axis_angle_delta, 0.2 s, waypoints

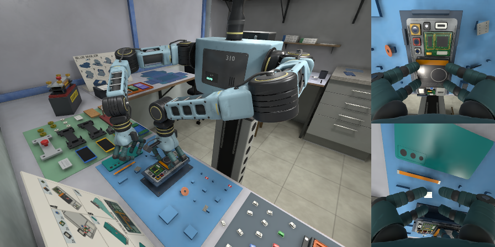R 491 -137 44, -3 14 -99, -96 -29 -1, 17, tips 19 -17 109, 19 16 109, -19 17 109, -19 -17 109. L 418 -9 52, 0 3 -100, 0 -100 -3, 41, tips 19 27 112, 19 -30 115, -19 -30 115, -19 27 112. Base. Camera 725 354 506, -64 -57 -52, -67 74 0

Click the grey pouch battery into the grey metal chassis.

right position: 0.0 0.0 0.0; gripper: 1.6; thumb: 0.0 0.1 0.0; index: 0.0 0.0 0.0; middle: 0.0 -0.1 0.0; ring: 0.0 0.1 0.0
left position: 0.0 -0.1 -1.3; rotation: 0.97 0.21 0.15 0.9; gripper: 2.6; thumb: 0.0 -0.9 -0.4; index: 0.0 1.6 -0.7; middle: 0.0 1.6 -0.7; ring: 0.0 -1.5 -0.7
base: 0.0 0.0 0.0
